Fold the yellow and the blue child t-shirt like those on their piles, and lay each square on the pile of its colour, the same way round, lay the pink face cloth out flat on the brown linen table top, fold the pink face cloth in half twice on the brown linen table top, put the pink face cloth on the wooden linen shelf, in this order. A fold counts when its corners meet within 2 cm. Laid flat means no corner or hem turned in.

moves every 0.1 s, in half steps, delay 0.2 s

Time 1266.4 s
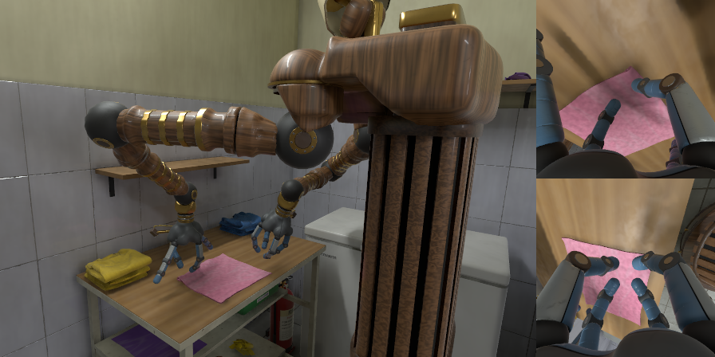C511 R501628546468592523512528405036t500472679i528500679m500528678r472500679e579556617 L427637525498600505411495545033t500527679i644500659m500474679r354500657e409507437

L502512499500502500500
L504526499
L504530499
L504524499
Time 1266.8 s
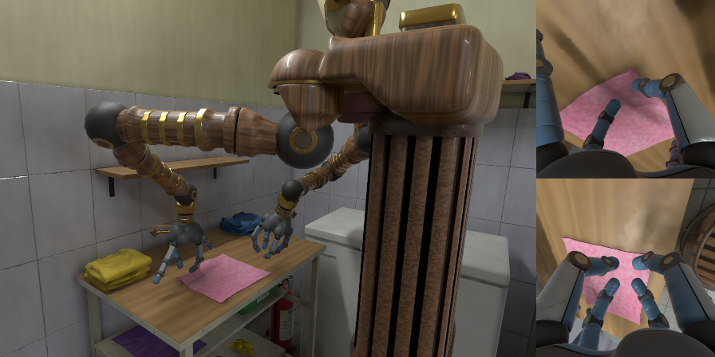C511 R501628546468592523512528405036t500472679i528500679m500528678r472500679e579556617 L428639525497600506412495546033t500527679i644500659m500474679r354500657e409510438

L506520498e501512514
L503518498e503508513
L502514499e501514504
L502510499
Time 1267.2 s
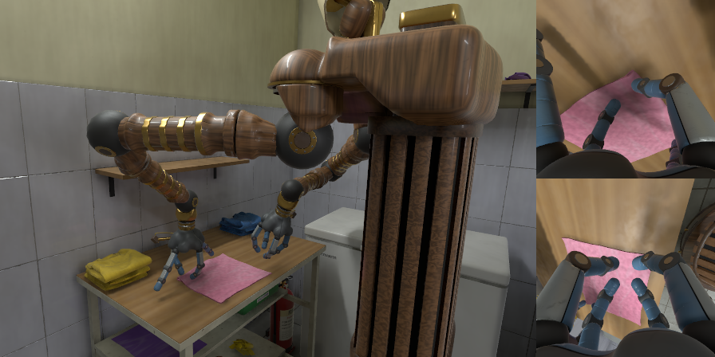C511 R501628546468592523512528405036t500472679i528500679m500528678r472500679e579557617 L428645525497600506412495546033t500527679i644500659m500474679r354500657e410512440

R500498497
hold
hold
hold
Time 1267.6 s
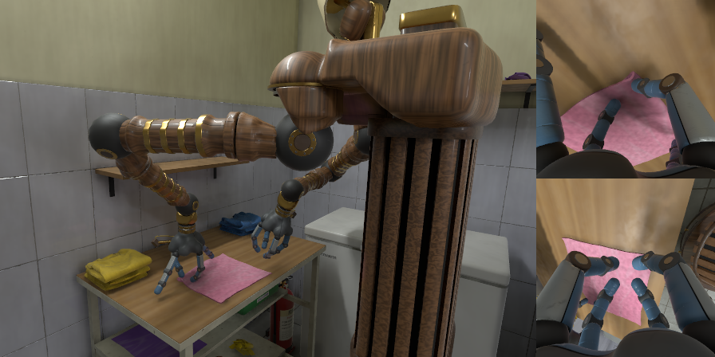C511 R501628546468592523512528405036t500472679i528500679m500528678r472500679e579557618 L428647525497600506412495546032t500526679i644500659m500474678r354500657e410514440

L502504499
L502506499
L500506497
Lm500499501
L502502499
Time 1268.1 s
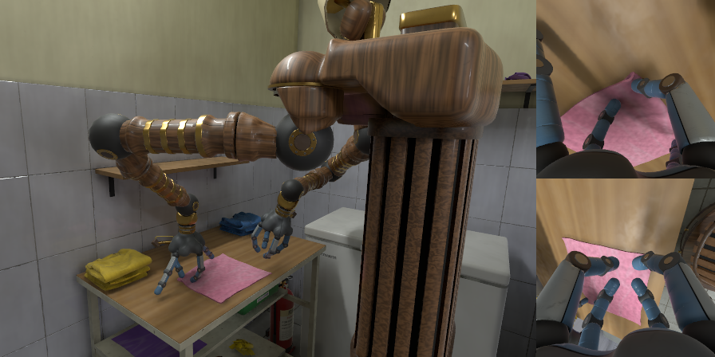C511 R501628546468592523512528405036t500472679i528500679m500528678r472500679e579557617 L428647525497600506412495546032t500526679i644500659m500475678r354500657e410514440

Lm500498501
hold
Lm500498501
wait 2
Lt500496501i502500498m500504501
Lt500496500
Lt500495500m500504500
L502504496t500494500m500505500
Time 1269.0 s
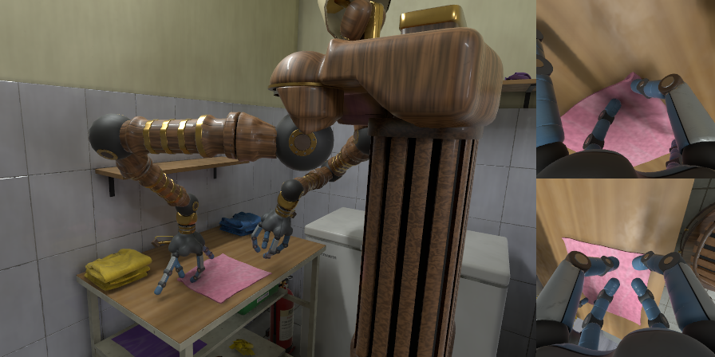C511 R501628546468592523512528405036t500472679i528500679m500528678r472500679e579557617 L428647525497600506412495546027t500523679i643500660m500477679r354500657e410514440

Lm500505500
Lt500495500
Lt500495500m500505500
Lt500495500m500505500
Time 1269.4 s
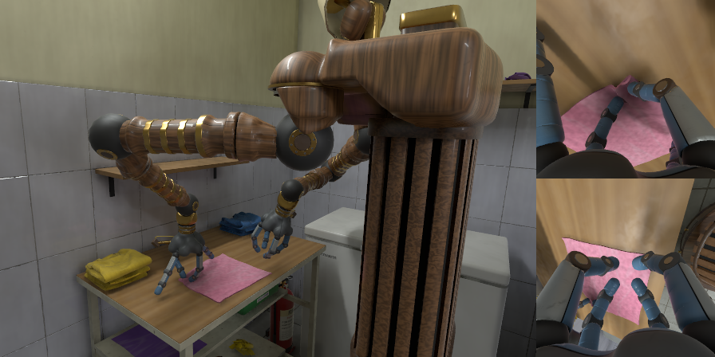C511 R501628546468592523512528405036t500472679i528500679m500528678r472500679e579557618 L428647525497600506412495546015t500517679i643500660m500483679r354500657e410514440

Lt500495500m500505500
Lt500495500m500505500
Lt500500499m500505500
Lm500506499
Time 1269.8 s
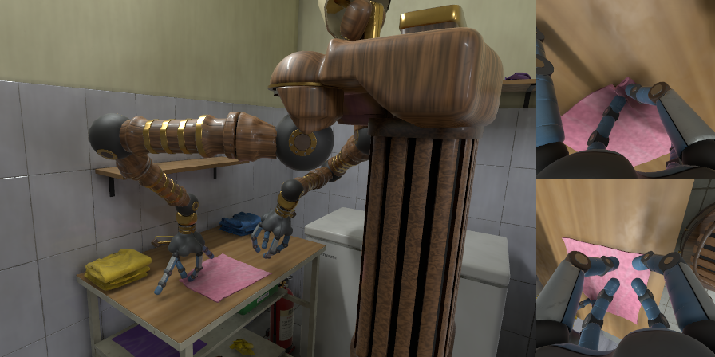C511 R501628546468592523512528405036t500472679i528500679m500528678r472500679e579557618 L428647525497600506412495546006t500512680i643500660m500487679r354500657e410514440

Lm500507499
Lt500496499m500504498r500500501
Lt500492497i500500499m500507495r505500504
Lt500489496i495500504m500510493r507500506
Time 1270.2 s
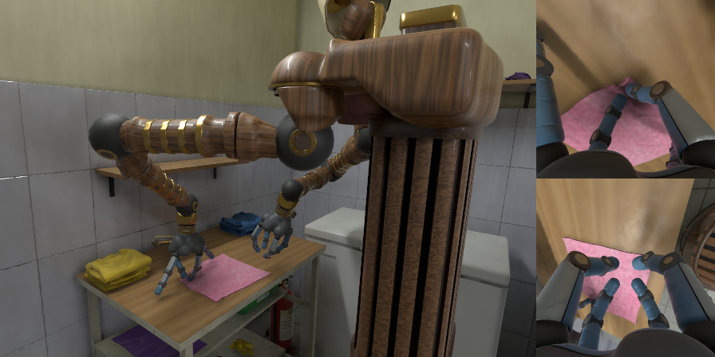C511 R501628546468592523512528405036t500472679i528500679m500528678r472500679e579557617 L429647525497600506412495546004t500514679i643500660m500491680r354500657e410514440

Li492500506r510500509
Lt500492496i493500505m500512493r507500506
Li496500503r506500504
Li499500500
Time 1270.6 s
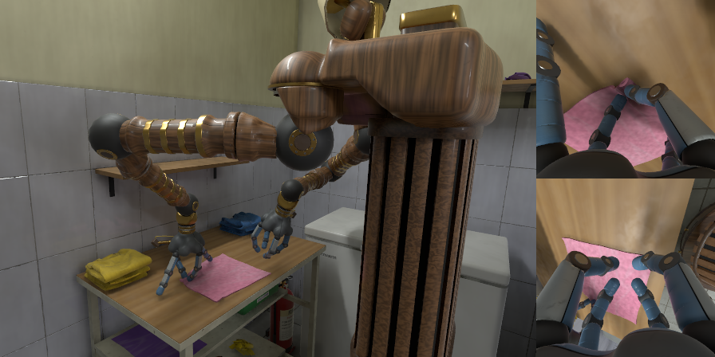C511 R501628546468592523512528405036t500472679i528500679m500528678r472500679e579557618 L428647525497600506412495546003t500511679i631500670m500489679r365500667e410514440

Li501500499r503500502
Li501500499r499500499
hold
Lr497500498
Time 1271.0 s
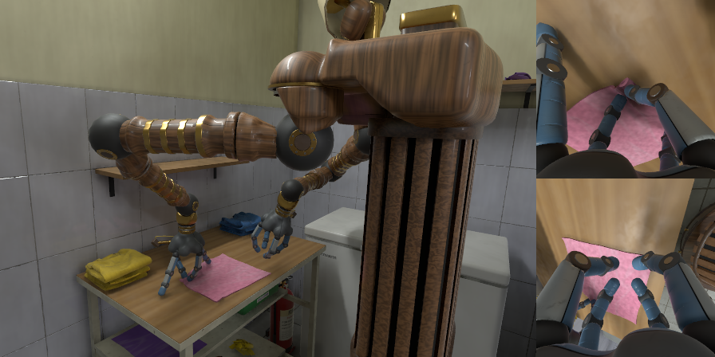C511 R501628546468592523512528405036t500472679i528500679m500528678r472500679e579557618 L428647525497600506412495546003t500511679i625500674m500489679r374500673e410514440

hold
hold
hold
Lr497500498
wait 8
L505498496
L505492496
L505486496
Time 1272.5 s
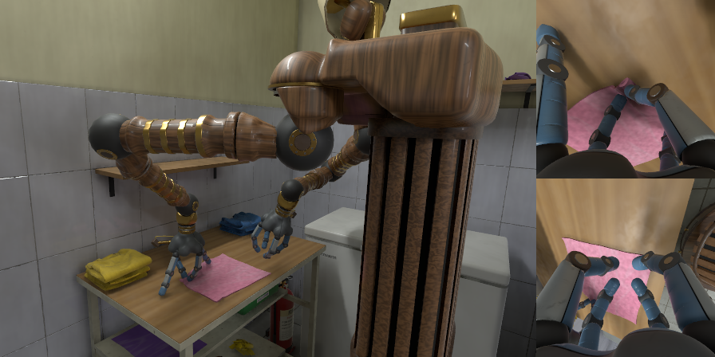C511 R501628546468592523512528405036t500472679i528500679m500528678r472500679e579557618 L429647525497600506412495546003t500511679i625500674m500489679r373500673e410514440

L505482496
L503484495
L503484495
L503484498
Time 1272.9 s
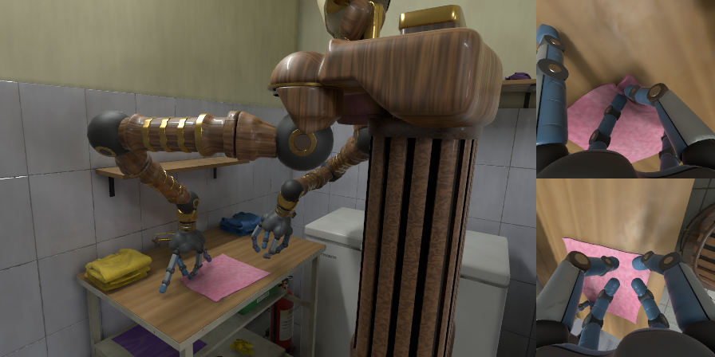C511 R501628546468592523512528405036t500472679i528500679m500528678r472500679e579557618 L429644524497600506412495546002t500511679i625500674m500489679r373500673e409512439

L504484499
L503484498
L503484498e501486504
L505484496e501486504
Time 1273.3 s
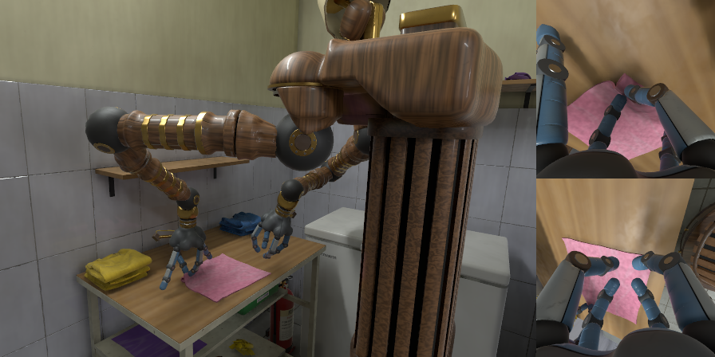C511 R501628546468592523512528405036t500472679i528500679m500528678r472500679e579557618 L430641524497600506412495546002t500511679i624500674m500489679r373500673e409510438

L505484496
L503490498
hold
hold
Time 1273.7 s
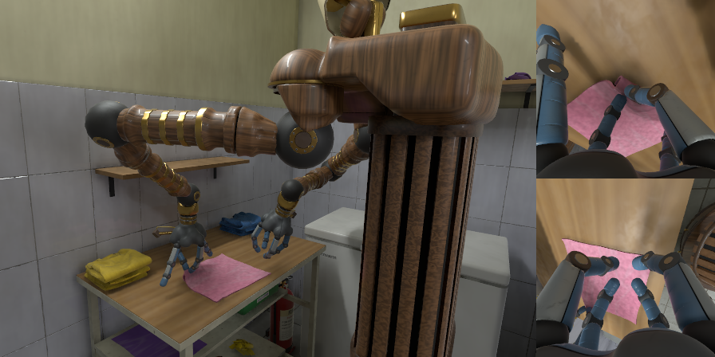C511 R501628546468592523512528405036t500472679i528500679m500528678r472500679e579556617 L430638524497600506412495546002t500511679i624500674m500489679r373500673e409507437

L505496496500500503500
L508492494501500504500
L508488494502500506500
L509488493504500505500
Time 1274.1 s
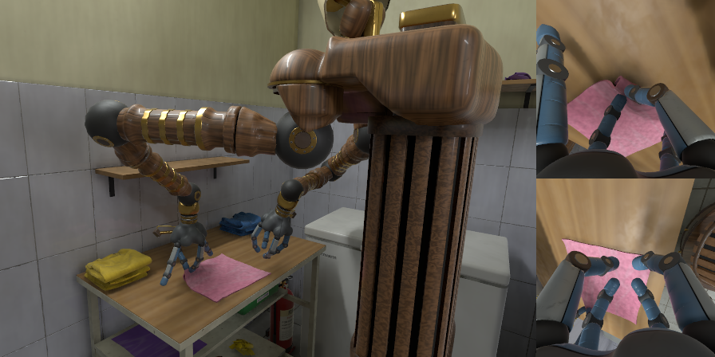C511 R501628546468592523512528405036t500472679i528500679m500528678r472500679e579556617 L431637523496600506412493546002t500511679i624500674m500489679r373500673e409506438

L511486494504500505500
L512486493502500506500
L511486491502498506500
L513486490502498506500
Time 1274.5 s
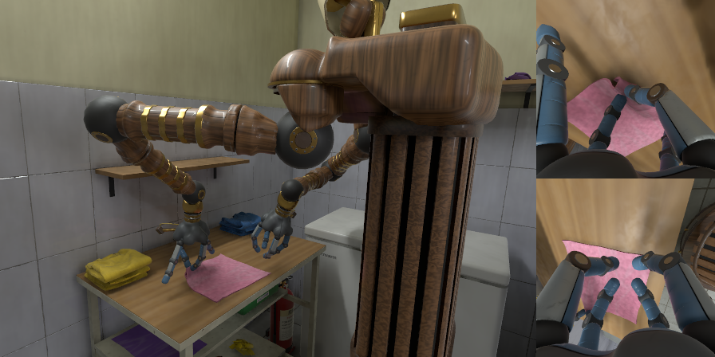C511 R501628546468592523512528405036t500472679i528500679m500528678r472500679e579556617 L433634522491599508412489546002t500511679i624500674m500489679r373500673e409503437

L512484493503500508500
L512484493505500506500
L511486491504500505500
L509488493502500506500
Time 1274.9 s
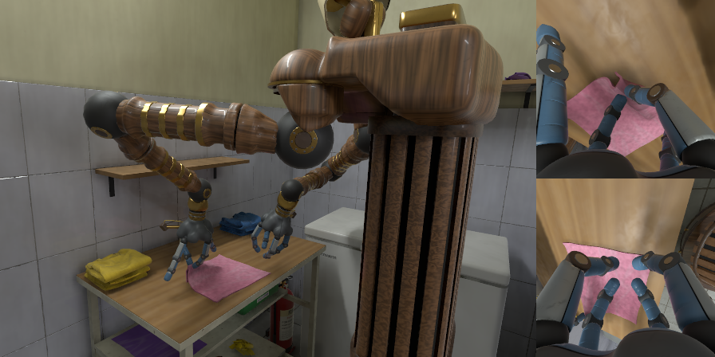C511 R501628546468592523512528405036t500472679i528500679m500528678r472500679e579556617 L435631521487599511412483545002t500511679i624500674m500489679r373500673e409501436

L509490493501500504500e502488506
L508492494501500504500
hold
hold
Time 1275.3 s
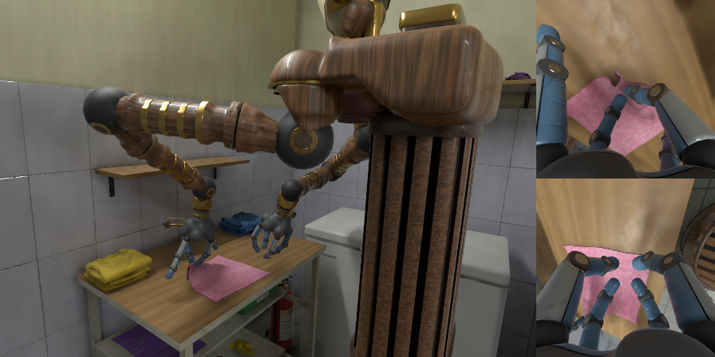C511 R501628546468592523512528405036t500472679i528500679m500528678r472500679e579557617 L437629520483598512413479545002t500511679i624500674m500489679r373500673e410499436

hold
L502498499
hold
hold
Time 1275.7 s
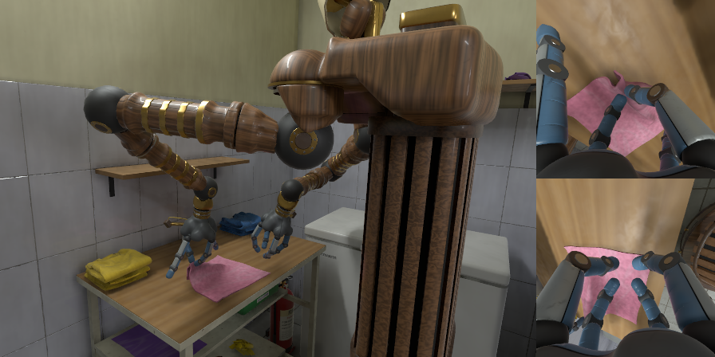C511 R501628546468592523512528405036t500472679i528500679m500528678r472500679e579557617 L437629520483598512413479545002t500511679i624500674m500489679r373500673e410499437

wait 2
R496496508497500500500t500497500i503500500m500503500r498500500 L500496500
R489492519493498498500t500496500i504500500m500504500r496500500 L500494500503500500500
R487488526490498497500 L500494500
R484488528490500497500 L500494500501500502500
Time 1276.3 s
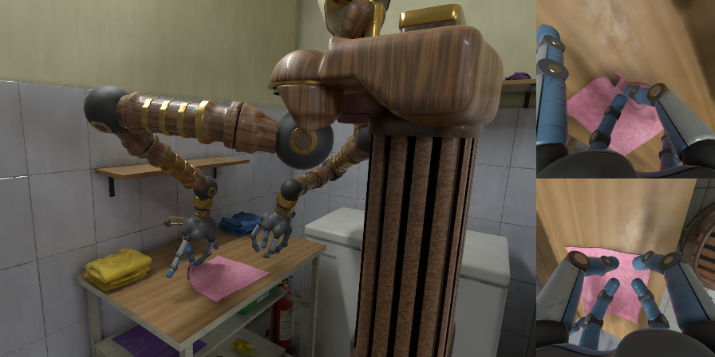C511 R500628548468593520513526404040t500470679i530500679m500530678r471500679e581554619 L437628520483598513413479545002t500511679i624500674m500489679r373500673e410498436

R482488532490498497500 L500492500
R479488532489498499500 L500492500501500502500
R479488535489498499500 L500492500
R477490536486498498500 L500490500501500502500
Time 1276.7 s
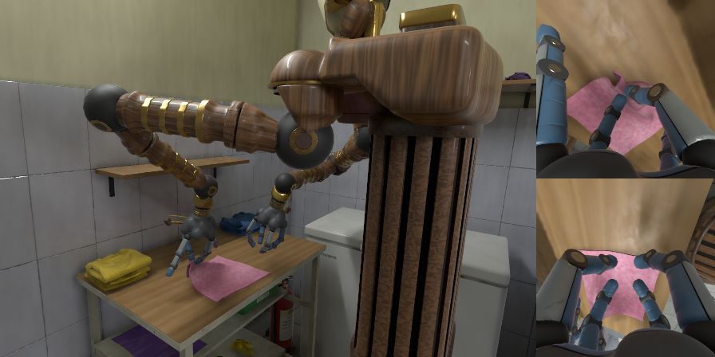C511 R496625555470595513514518403044t500468679i531500679m500532678r468500679e587548621 L436627521482597513413478545002t500511679i624500674m500489679r373500673e410498436

R473490537486498498500 L500490500502500503500
R471490538486498498500 L500490500
R469492538486498498500 L498490501503500500500
R467494536486498498500 L498490501503500500500
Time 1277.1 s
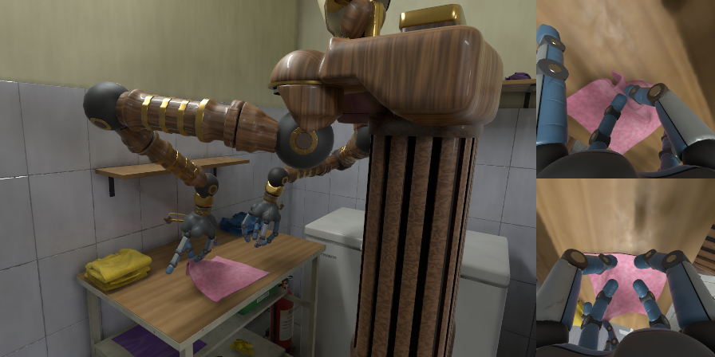C511 R490624563472596503516507402044t500468679i532500679m500532678r468500679e592543623 L436625521480597515414476544002t500511679i624500674m500489679r373500673e410496436

R463496534485498497500 L498490501
R461496531485498497500 L498488501502500503500
R460498529487498500500 L498488501
R461500528490500500500 L500490500502500503500
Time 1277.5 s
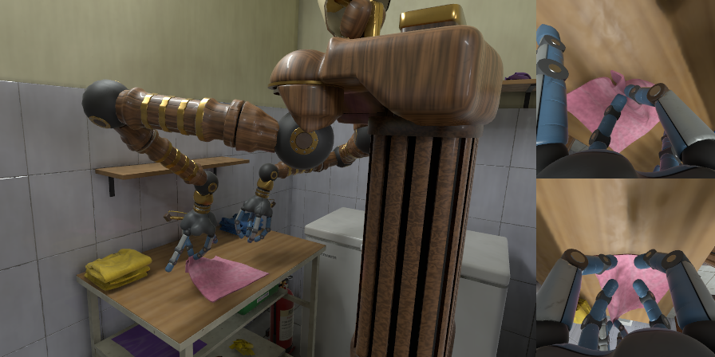C511 R482623570474596491518495402044t500468679i532500679m500532678r468500679e591540624 L435623522479597516414474544002t500511679i624500674m500489679r373500673e410495435

R461502528492500499500 L500490500
R460502527492498499500 L498490501503500500500
R460504527492498499500 L498490501503500500500
R461506525492500499500 L499490498
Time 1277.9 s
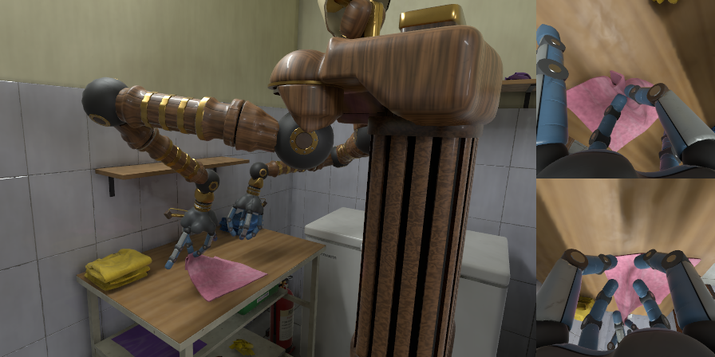C511 R473623577476595483518488403044t500468679i532500679m500532678r468500679e587541623 L435621523478596518414473543002t500511679i624500674m500489679r373500673e410494434

R463508524492500499500 L500490500501500502500
R465510523492500499500 L500490500502500503500
R466508522494500499500 L500490500
R468508520494498499500 L498492501
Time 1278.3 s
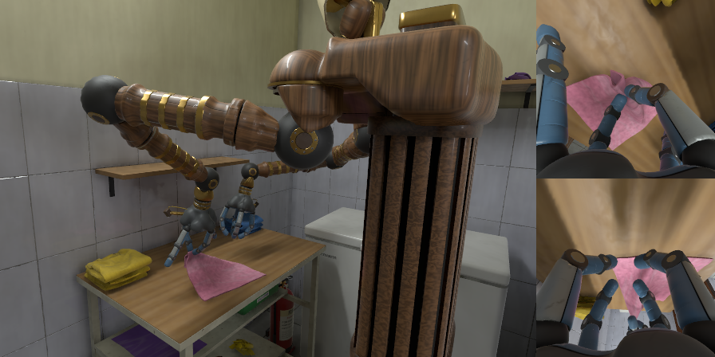C511 R464626583477594476519480404044t500468679i532500679m500532678r468500679e581544622 L434619523477595519415471543002t500511679i624500674m500489679r373500673e410493434

R471510518494498499500 L500492500503500500500
R473510514494500499500 L500492500
R476508511496500501500e471506495 L500494500501500502500
R480506511497500500500 L500494500501500502500
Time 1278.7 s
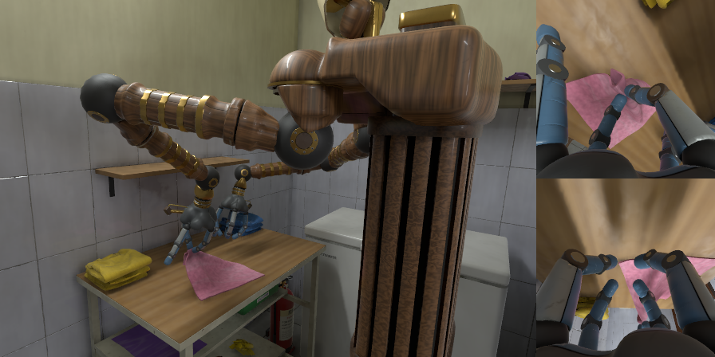C511 R457628587479593471519475405044t500468679i532500679m500532678r468500679e575546621 L434617524477595520415470543002t500511679i624500674m500489679r373500673e410492433

R489502506
hold
R500498497
hold
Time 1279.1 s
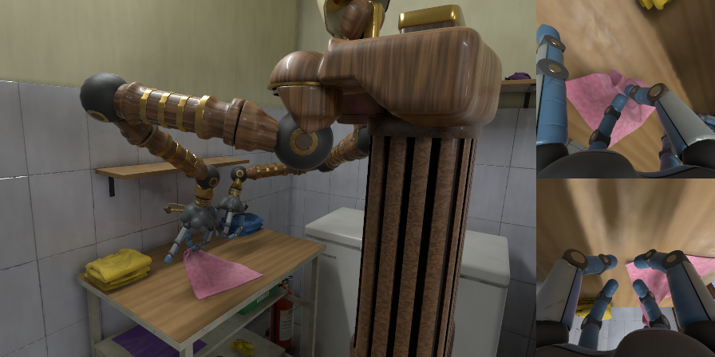C511 R454629588479593470519473406044t500468679i532500679m500532678r468500679e572546620 L434617524476595521415469543002t500511679i624500674m500489679r373500673e410492433

hold
hold
hold
L499498496
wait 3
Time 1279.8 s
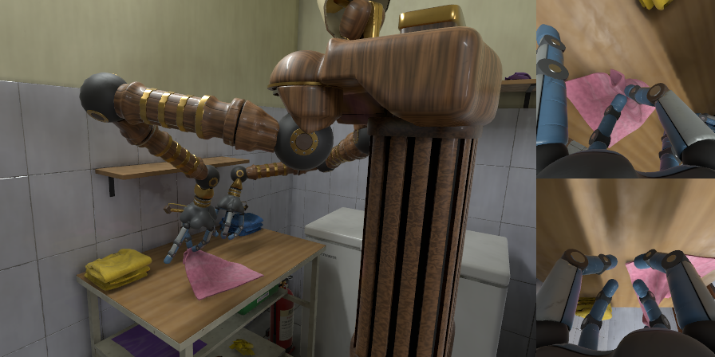C511 R454629588479593470519474405044t500468679i532500679m500532678r468500679e572546620 L434617524476595521415469543002t500511679i624500674m500489679r373500673e410492433

R500498497
hold
L502502499501500502500
L500506497502500503500
L499510496502500506500
L498514497503500508500
L499516498503500508500e499516511
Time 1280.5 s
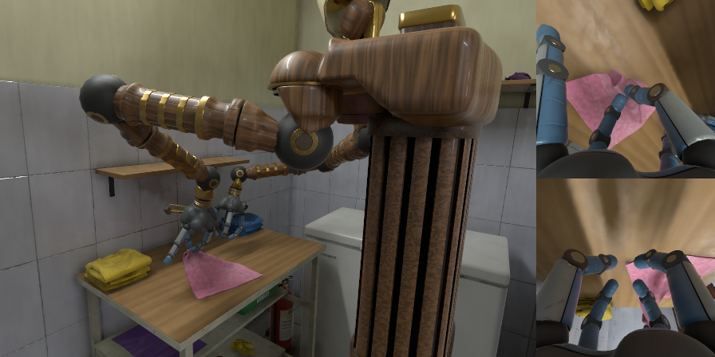C511 R454629588479593470519474405044t500468679i532500679m500532678r468500679e572546620 L433618524474594521416467542002t500511679i624500674m500489679r373500673e410494433

L498518497503500510500
L498518497503500510500
L498518497505500509500
L496520495504500512500
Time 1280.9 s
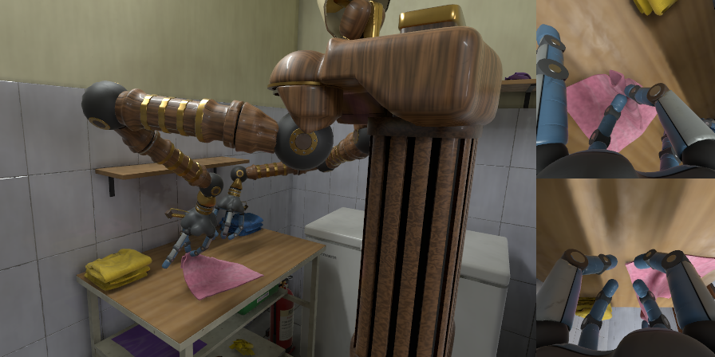C511 R454629588479593470519474405044t500468679i532500679m500532678r468500679e572546620 L432622524468592524418460541002t500511679i624500674m500489679r373500673e410498435

L496522495504500512500
L496522498506498511500
L496520498506498511500
L498520497503500510500
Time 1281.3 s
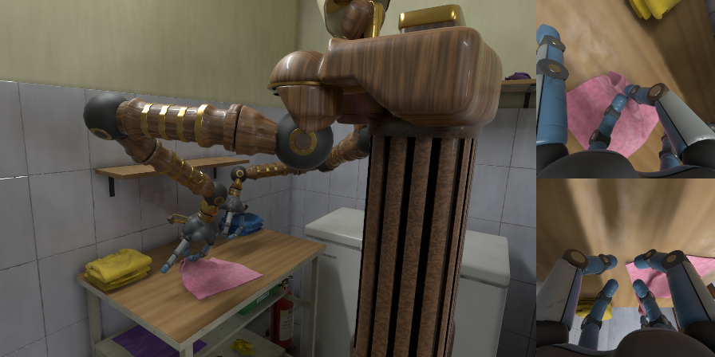C511 R454629588479593470519474405044t500468679i532500679m500532678r468500679e572546620 L431627524460588526421453540002t500511679i624500674m500490679r373500673e409504437

L498520497503500510500
L498518497505500509500
L498516497505500509500
L498514497505500509500
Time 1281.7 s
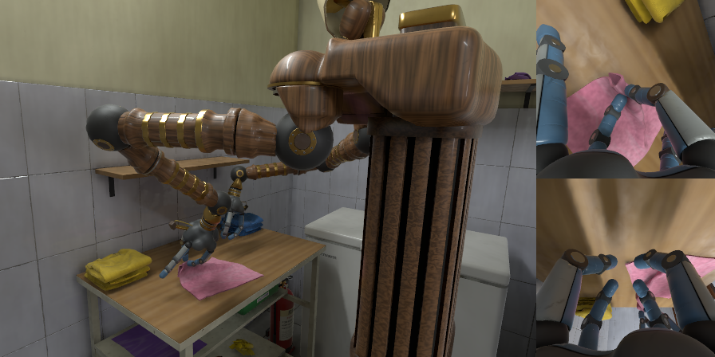C511 R454629588479593470519474405044t500468679i532500679m500532678r468500679e572546620 L430632524454584529425446538002t500511679i624500674m500490679r373500673e409510439

L498512497503500508500
L499508498501500504500
hold
hold
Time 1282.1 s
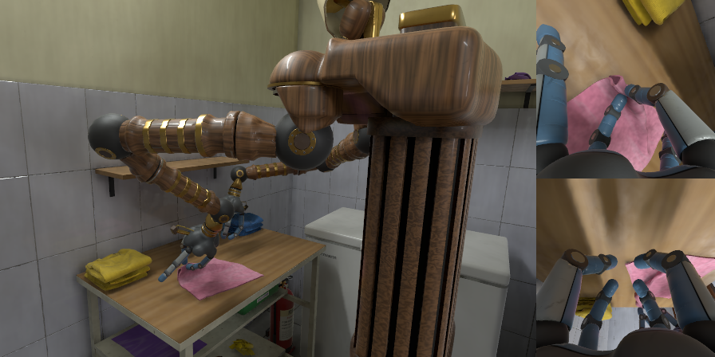C511 R454629588479593470519474405044t500468679i532500679m500532678r468500679e572546620 L429634524450581530428442537002t500511679i624500674m500490679r373500673e410514440

L500500497501500502500
hold
hold
hold
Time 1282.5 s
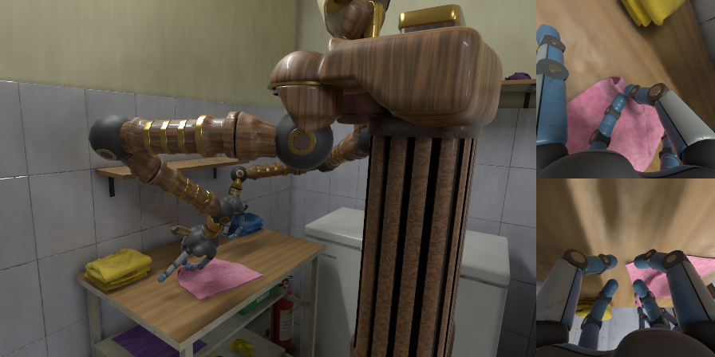C511 R454629588479593470519474405044t500468679i532500679m500532678r468500679e572546620 L429635524449581531428441537002t500511679i624500674m500490679r373500673e410515440

L496498498t500493496i503500498m500510494r496500497
L492496499t500500498i509500494m500501497r495500496
L489496499t500510499i517500487m500489499r486500490
L488496497t500515500i516500489m500484500e500488500
L488496497t500515501m500484502e500490500
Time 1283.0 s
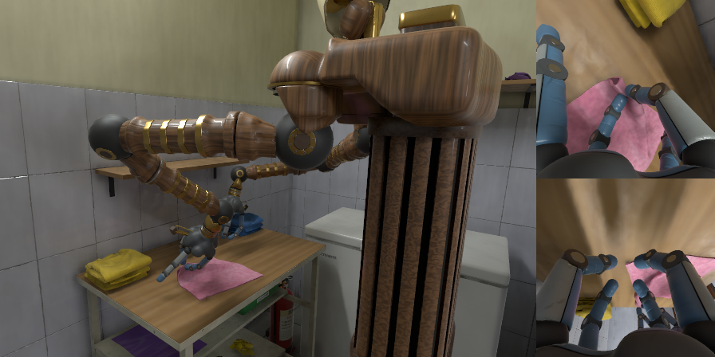C511 R454629588479593470519474405044t500468679i532500679m500532678r468500679e572546620 L427634524449581531428441537005t500513678i629500671m500488677r372500672e409514439

L493496498t500508501r495500496
L499498498t500502500i506500494m500496501r495500496
Li507500494r495500496
Lr492500493
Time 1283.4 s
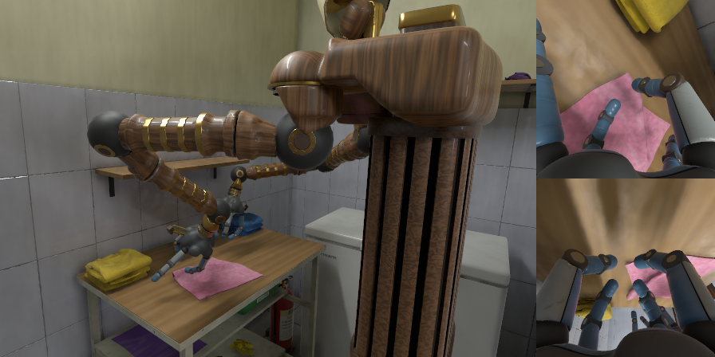C511 R454629588479593470519474405044t500468679i532500679m500532678r468500679e572546620 L425634524449581531428441537035t500527679i640500663m500473679r361500664e409512439

Lr495500495
hold
hold
hold
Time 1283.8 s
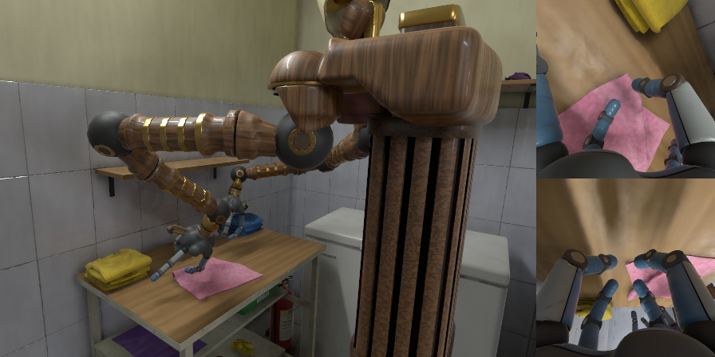C511 R454629588479593470519474405044t500468679i532500679m500532678r468500679e572546620 L425634524449581531428441537035t500527679i646500657m500473679r355500658e409513439

L500498497
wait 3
R511496489t500494500i506500500m500506500r494500500 L503496495498502497500
R521494478500502500500t500493500i507500500m500507500r493500500 L507494489495504494500
R525494470 L507492487494504492500
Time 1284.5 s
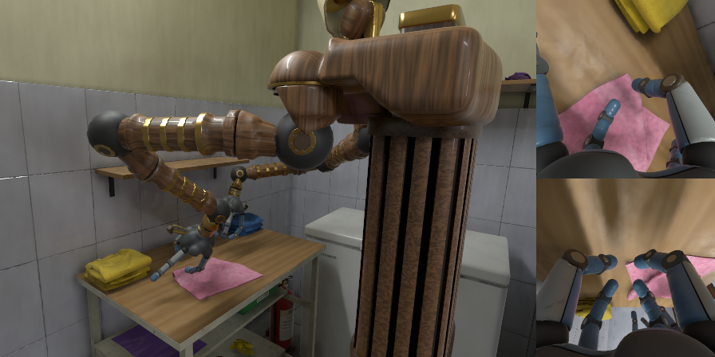C511 R454629588479593470519474405044t500468679i532500679m500532678r468500679e573546621 L425634524450581530428441537035t500527679i646500657m500473679r354500657e409512439

R528494468500502500500 L509492485494504492500
R528496465500504500500 L508492484493506491500
R530496461e517498502 L509494483491508489500
R533496458500502500500 L511494481490508487500
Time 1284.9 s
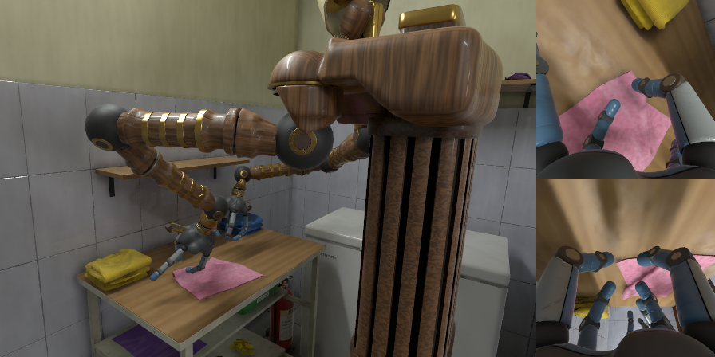C511 R460628582478593470517474405057t500461679i538500679m500538678r462500679e578547621 L427633521455585528426447542034t500527679i646500657m500473679r354500657e409507436

R535496457502502499500 L514494479492508486500
R534496453500504497500 L514494479492508486500
R533498451499504498500 L514494479490508487500
R533500451500504500500 L515496478489508486500
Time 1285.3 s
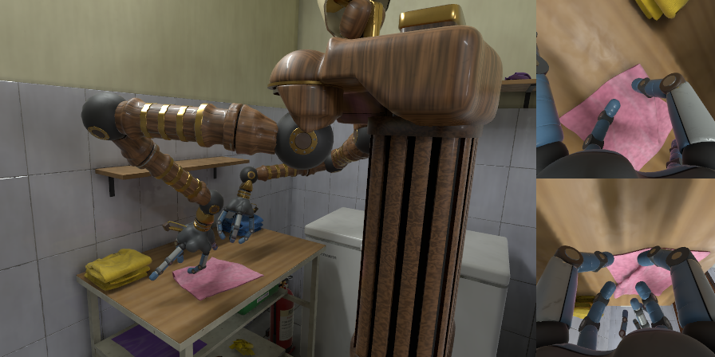C511 R467628573477593472515475404057t500461679i538500679m500538678r461500679e583547621 L430632517465590525425457550034t500527679i646500657m500473679r354500657e409500434

R533498451e510502500 L515496478489508486500e500486484
R531498450502502499500 L515498478489508486500e495506471
R530498448502504499500 L517500476490508485500e498498481
R529502449499504498500 L516502475490508485500e502486496
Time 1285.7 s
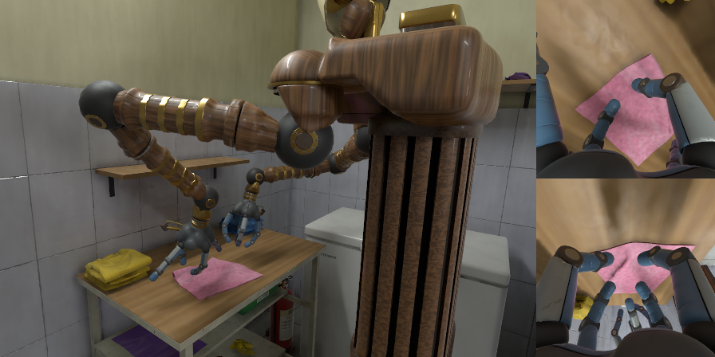C511 R474628563477593473512475404057t500461679i538500679m500538678r461500679e586548621 L434631512476595519424469558034t500527679i646500657m500473679r354500657e409497430

R527506450499502498500 L517502476490508487500
R526512452500502500500 L518508478490508487500
R523516451500504500500 L518512478490508487500e497516490
R520516454 L518514478490508487500e493532478
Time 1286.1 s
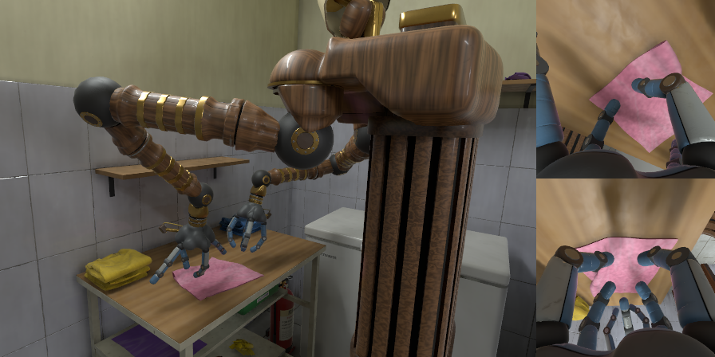C511 R480629552477594474510475404057t500461679i538500679m500538678r461500679e588551620 L438632507487598513426482564034t500527679i646500657m500473679r354500657e409494429

R515516455502502499500 L515514478491508489500e496526488
R513518459502502499500 L515514480493506491500
R514518463500502500500 L516514482493506491500
R512516467500502500500 L513514484494506492500
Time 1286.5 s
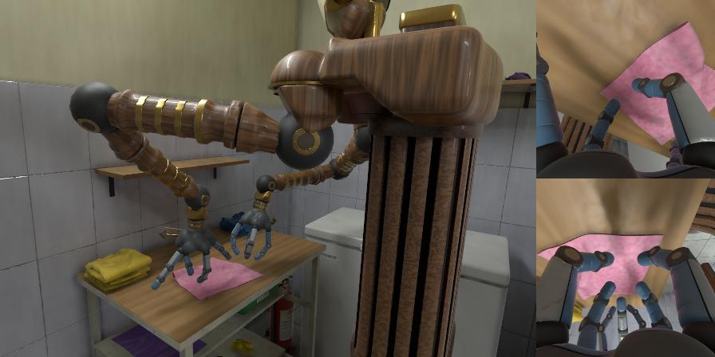C511 R484633542476594475507476403057t500461679i538500679m500538678r461500679e586557618 L441635503496600507429493570034t500527679i646500657m500473679r354500657e408499426

R510512471500502500500 L512512486495504494500
R508506484 L508506491496502495500
R503502495
hold
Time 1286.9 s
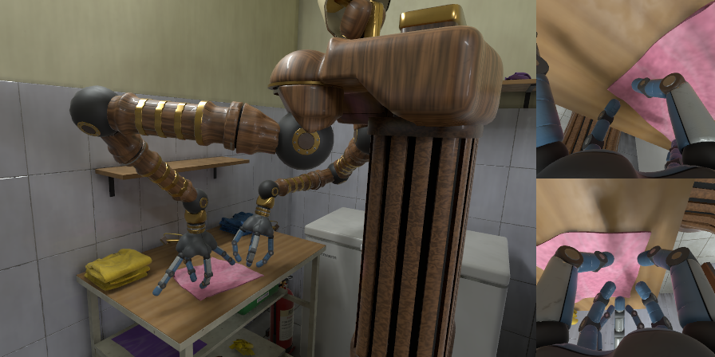C511 R486636536476594475506476403057t500461679i538500679m500538678r461500679e586560616 L444638499502600502431500572034t500527679i646500657m500473679r354500657e408500426

hold
hold
hold
R500510497 L502510499
R500522497502500499500 L502522499
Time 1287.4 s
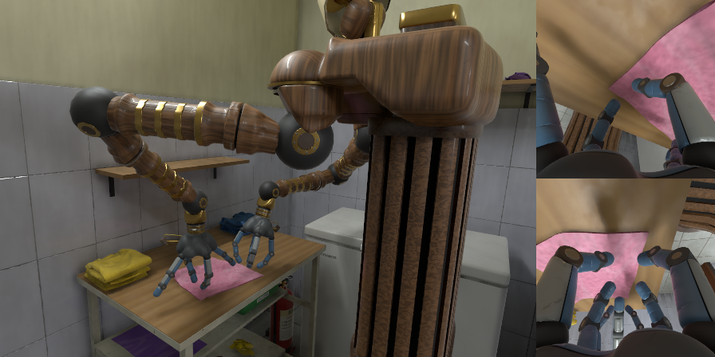C511 R486636536476594475506476403057t500461679i538500679m500538678r461500679e586560616 L445639499503600502431500572034t500527679i646500657m500473679r354500657e408500426

R502526499 L502526499
R502524499 L499524498e496538488
R502520499 L499520498e496546482
R502516499 L503516498e496538482
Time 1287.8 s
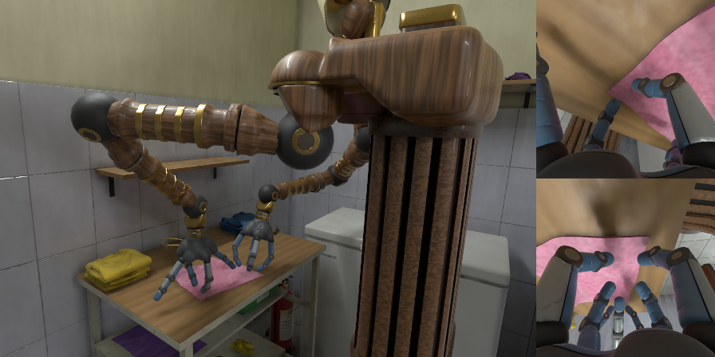C511 R486641536477594475506476403057t500461679i538500679m500538678r461500679e585563615 L444643499503600502431501573034t500527679i646500657m500473679r354500657e408506426

R502512499 L503512498e498526491
R502510499 L500510497501500502500e499512498
hold
hold
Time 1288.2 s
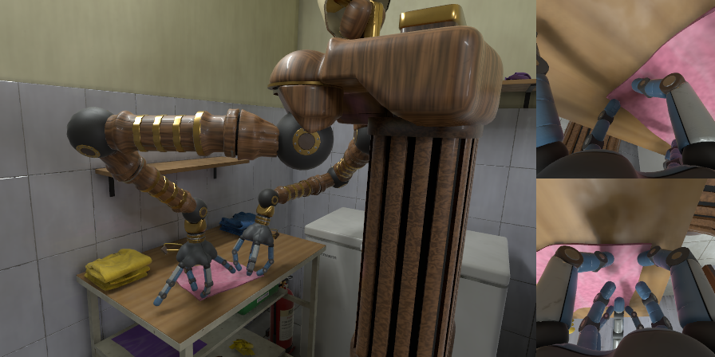C511 R486645536477594475506476403057t500461679i538500679m500538678r461500679e586564614 L444647499503600502431500572034t500527679i646500657m500473679r354500657e407512424

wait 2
R502502499i501499500 L502502499
R502504499 L502506499
R502504499 L502506499
Rt500499501i501499501
